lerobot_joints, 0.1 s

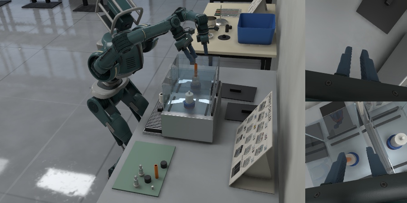R joints 134 16 -104 89 -77 78 67, 506 -15 370, 53 4 -85, 8 -100 0, 40. L joints 123 66 -106 109 -80 95 -109, 432 328 243, 13 4 -99, 49 -87 3, 18. Torso joints 266. Base. Camera 1195 -1469 1158, -46 70 -55, 85 51 -7
{"right_j1.pos": 134.0, "right_j2.pos": 16.0, "right_j3.pos": -104.2, "right_j4.pos": 89.3, "right_j5.pos": -77.2, "right_j6.pos": 77.6, "right_j7.pos": 66.7, "right_grip.pos": 36, "left_j1.pos": 123.2, "left_j2.pos": 66.2, "left_j3.pos": -106.1, "left_j4.pos": 108.9, "left_j5.pos": -79.7, "left_j6.pos": 95.1, "left_j7.pos": -108.9, "left_grip.pos": 16, "t1.pos": 265.9, "forward.pos": 0.0, "left.pos": 0.0, "turn_left.pos": 0.0}

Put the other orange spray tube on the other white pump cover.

{"right_j1.pos": 133.9, "right_j2.pos": 25.7, "right_j3.pos": -105.3, "right_j4.pos": 93.3, "right_j5.pos": -77.6, "right_j6.pos": 78.3, "right_j7.pos": 60.9, "right_grip.pos": 34, "left_j1.pos": 123.1, "left_j2.pos": 66.2, "left_j3.pos": -106.1, "left_j4.pos": 108.9, "left_j5.pos": -79.7, "left_j6.pos": 95.1, "left_j7.pos": -108.8, "left_grip.pos": 16, "t1.pos": 266.1, "forward.pos": -0.1, "left.pos": 0.2, "turn_left.pos": 0.0}
